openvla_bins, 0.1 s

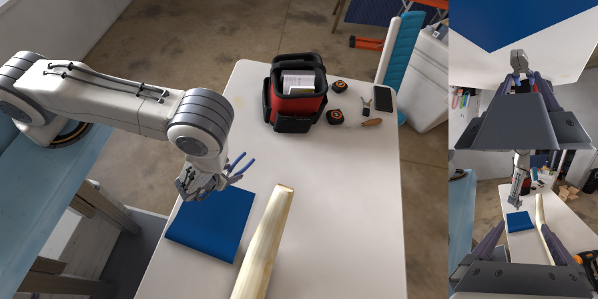R -245 297 309, 51 -38 77, 81 53 -27, 80. L 32 77 862, 50 -8 86, -73 -57 38, 48. Camera 865, -2 -52 -85

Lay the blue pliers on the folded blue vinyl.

128 128 128 128 128 128 255 118 142 119 128 137 142 123
